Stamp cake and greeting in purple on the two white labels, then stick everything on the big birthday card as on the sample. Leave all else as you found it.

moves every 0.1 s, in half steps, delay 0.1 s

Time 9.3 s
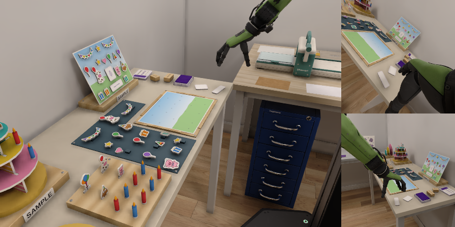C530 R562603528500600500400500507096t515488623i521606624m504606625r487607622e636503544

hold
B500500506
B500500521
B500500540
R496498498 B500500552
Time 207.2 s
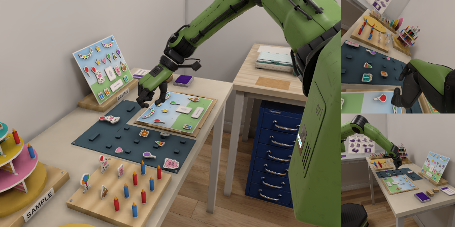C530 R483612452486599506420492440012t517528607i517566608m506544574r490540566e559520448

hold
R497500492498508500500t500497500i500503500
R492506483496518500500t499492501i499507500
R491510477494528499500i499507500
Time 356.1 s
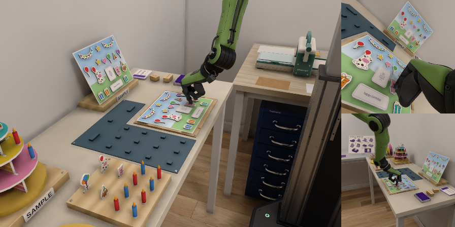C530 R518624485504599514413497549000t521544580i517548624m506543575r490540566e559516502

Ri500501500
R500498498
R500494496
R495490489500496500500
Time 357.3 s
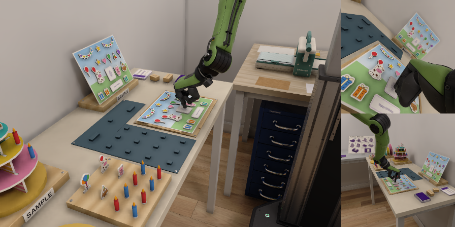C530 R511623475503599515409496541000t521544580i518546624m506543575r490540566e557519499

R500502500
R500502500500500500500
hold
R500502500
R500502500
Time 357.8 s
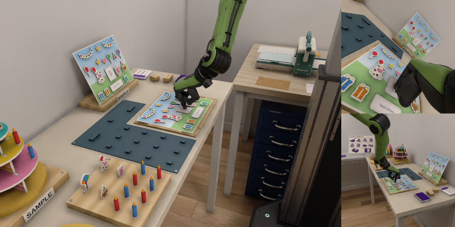C530 R511624475503599514409497541000t521544580i518545624m506543575r490540566e557520498

hold
hold
R500504500
Ri499503501
hold
Ri499504501
Ri499504501
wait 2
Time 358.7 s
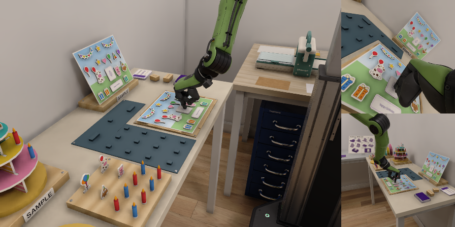C530 R511624475503599514409496541000t521544580i518546624m506543575r490540566e557520498

R500500500i499505502
R502496498
R511492495500498498500i499505502
R521488492498494496500i500502501
R533490490497492494500i500498499
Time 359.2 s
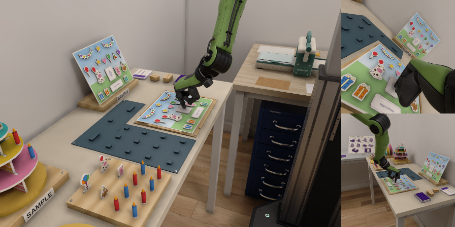C530 R512623474503599514409497540000t521544580i517551625m506543575r490540566e557519499

R540496486497492492500
R544504485497494490500i500498499
R542508487495494489500i500498500
R527508491497496494500i500497499
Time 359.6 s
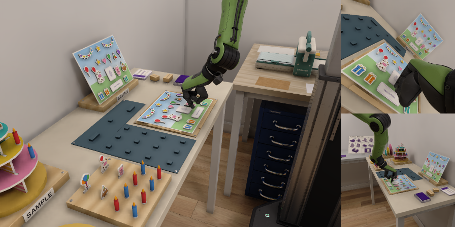C530 R520622472508599513406503535000t521544580i517548624m506543575r490540566e558517501

R510506497i500498500
R502506498i500501500
R500504500
R500502500500500500500
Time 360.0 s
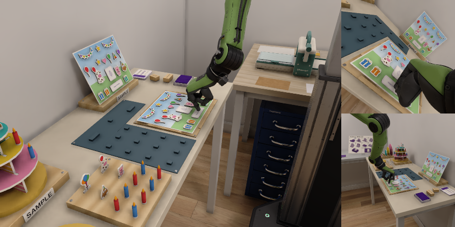C530 R523623470510599511406506534000t521544580i517546624m506543575r490540566e560518502

R500502500i500502501
R500502500i500502501
R500502500
Ri499502501
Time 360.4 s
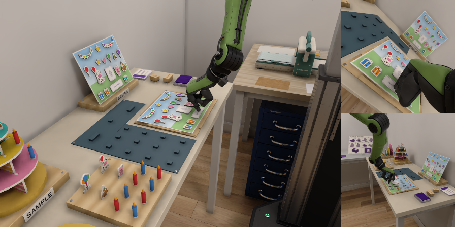C530 R523624470510599511406506534000t521544580i518546624m506543575r490540566e560518501

hold
Ri499503501
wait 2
R500494500i499504501
R498486500
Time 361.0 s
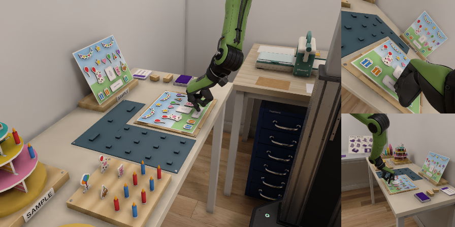C530 R523624470510599511406506534000t521544580i517547624m506543575r490540566e560518501

R500476500500498502500i500501500
R506466497
R522452480498500502500
R540440464496502502500i500502501
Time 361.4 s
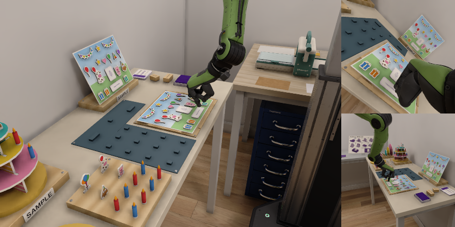C530 R524618470509599511406505533000t521544580i518546624m506543575r490540566e557513503

R551432453i500502501
R558430450496502500500
R560428452494502499500
R557430456494502499500
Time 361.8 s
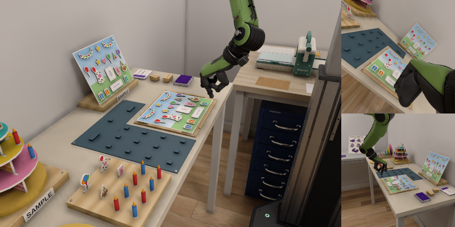C530 R535603460508599508406505534000t521544580i518548625m506543575r490540566e553506503

R548440465494500499500
R537456476
R519476488498500500500
hold
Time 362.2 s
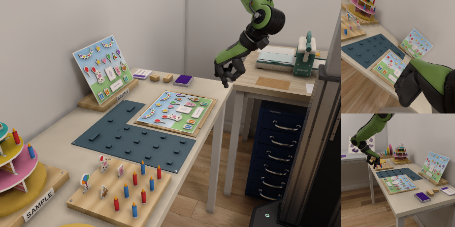C530 R544592453509600504406507534000t521544580i518548625m506543575r490540566e549502503

R502500500
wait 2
R500500500500500500500t499500508i499509502m500500503r500500501
Rt498493528i499527505m499503520r500498513
Rt496470542i501540503m498525542r498512541
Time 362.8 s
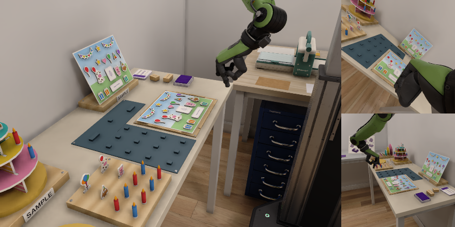C530 R544591453509600504406507534000t521544582i517549625m506543576r490540566e549502503

Rt495447532i503548498m498549543r497544552
Rt496453514i504533496m499557527r497561539
Rt498473501i503520496r500548514
Rt500490499m500519501r501527500
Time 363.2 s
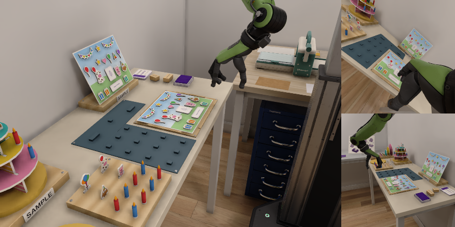C530 R544591453509600504406507534080t516498625i520599626m504588625r487578622e549502503

Rm500506499r500512498
hold
hold
hold
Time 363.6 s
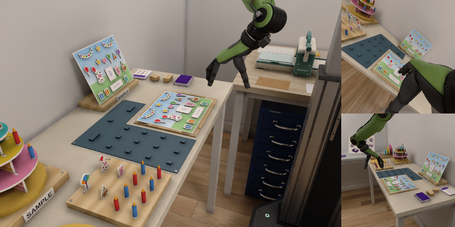C530 R544591453509600504406507534096t516488623i521603625m504606625r487606622e549502503

Rt499499500
hold
hold
hold
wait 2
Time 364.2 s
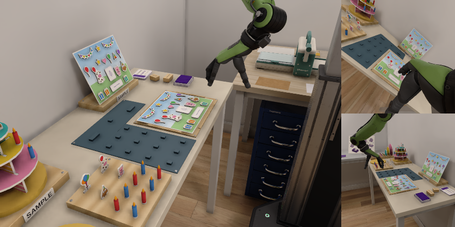C530 R544591453509600504406507534096t515487623i521604625m504606625r487606622e549502503

hold
hold
hold
hold
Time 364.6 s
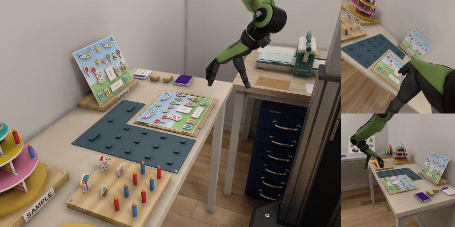C530 R544591453509600504406507534096t515487623i521604625m504606625r487606622e549502503

done
